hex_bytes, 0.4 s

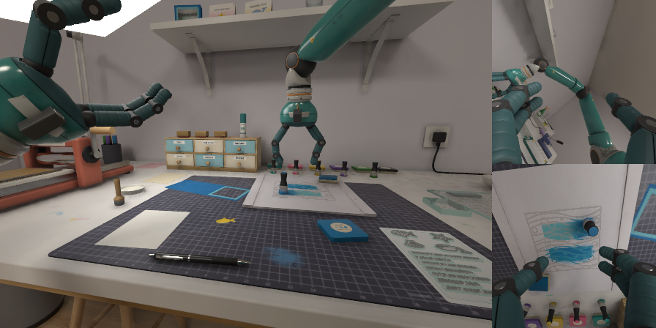R 135 86 535, 3 99 10, -97 1 22, 70, tips 0 -44 146, 12 42 147, -12 43 147. L -135 -82 269, 71 -55 43, -12 -70 -70, 90, tips 0 54 146, 12 -53 147, -12 -53 147. Head -34 11. Camera 183, 0 18 98, 100 0 0

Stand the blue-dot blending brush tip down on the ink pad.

94892B7BF7F07E87827248008008008008008008008008008008007FF80080080048F800800800800800800800800800800800
